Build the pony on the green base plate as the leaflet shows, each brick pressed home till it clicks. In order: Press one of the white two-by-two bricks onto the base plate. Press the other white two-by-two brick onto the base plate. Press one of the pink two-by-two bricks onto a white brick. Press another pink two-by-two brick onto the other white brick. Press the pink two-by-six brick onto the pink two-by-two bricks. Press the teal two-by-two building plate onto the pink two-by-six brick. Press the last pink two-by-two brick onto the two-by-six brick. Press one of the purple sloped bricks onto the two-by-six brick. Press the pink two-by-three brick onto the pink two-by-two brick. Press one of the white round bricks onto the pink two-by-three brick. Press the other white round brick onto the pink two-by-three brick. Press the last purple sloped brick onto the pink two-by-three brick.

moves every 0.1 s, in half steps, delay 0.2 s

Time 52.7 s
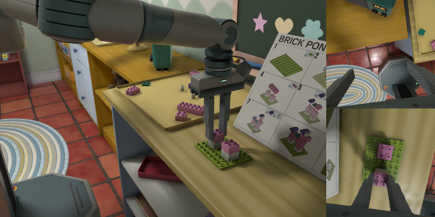C524 R534602428500600500409500458030e462514389 L440534606500600500541500409128e386481669

R498510499
R498504499500500500513
hold
R497502501
hold
R495488502
R495466507
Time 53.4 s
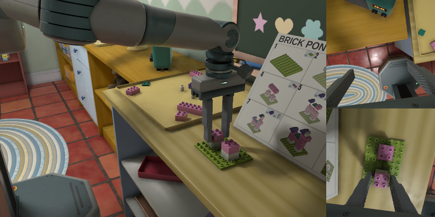C524 R535604428499600500409499458043e462514389 L441534606500600500541500409128e386481669

R495444515
R489434550500492500500
R482440586500482500500
R477460614500474500500
R473476623500474500500e541500542
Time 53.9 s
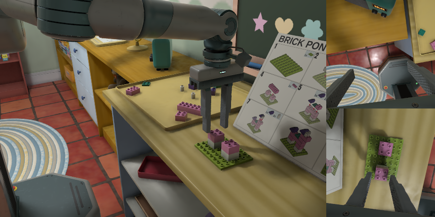C524 R533595433500600500410500456043e463512389 L441534606500600500541500409128e386481669

R471490627500474500500e548502551
R470498629500474500500e550502556
R470506629500472500500
R471510627502472501500
R474520620502472501500
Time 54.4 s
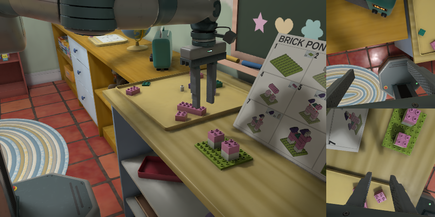C524 R528591461500600499421500439043e472513400 L441534606500600500541500409128e386481669

R476530605502474501500
R482538577500474500500
R486540548500474500500
R493528521
hold
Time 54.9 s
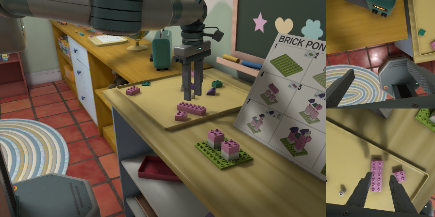C524 R523597484500600499436499424043e480517412 L441534606500600500541500409128e386481669

R497502501
hold
hold
hold
R500518500
R500536500
